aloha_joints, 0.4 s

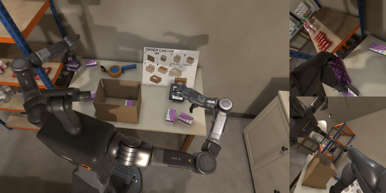R joints 45 73 -32 77 -22 95 99, 380 -361 1172, 0 71 -71, 0 71 71, 96, tips 15 -36 106, 21 130 107, 4 131 108, -12 131 105, -30 124 85. L joints 101 57 -101 83 -106 100 -61, 499 440 1063, 3 -22 -98, 9 -97 22, 94, tips 14 10 124, 21 -98 125, 4 -100 125, -13 -100 121, -28 -95 107. Torso joints 371. Base. Camera -220 -386 2047, 53 21 -82, 37 -93 0
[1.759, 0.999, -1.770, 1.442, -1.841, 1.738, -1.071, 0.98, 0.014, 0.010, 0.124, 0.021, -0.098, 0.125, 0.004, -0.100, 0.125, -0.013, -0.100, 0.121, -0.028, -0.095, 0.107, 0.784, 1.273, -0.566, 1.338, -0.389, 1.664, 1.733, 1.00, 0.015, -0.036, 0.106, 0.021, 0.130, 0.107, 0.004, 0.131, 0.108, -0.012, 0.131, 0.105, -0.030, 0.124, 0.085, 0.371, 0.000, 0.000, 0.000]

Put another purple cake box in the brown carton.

[1.883, 1.003, -1.728, 1.651, -1.744, 1.745, -1.266, 0.83, 0.014, -0.001, 0.127, 0.020, -0.089, 0.126, 0.004, -0.098, 0.125, -0.013, -0.098, 0.122, -0.028, -0.095, 0.107, 0.786, 1.273, -0.565, 1.338, -0.389, 1.664, 1.735, 1.00, 0.016, -0.036, 0.106, 0.021, 0.131, 0.107, 0.004, 0.131, 0.109, -0.012, 0.131, 0.105, -0.030, 0.126, 0.084, 0.370, 0.000, 0.000, 0.000]
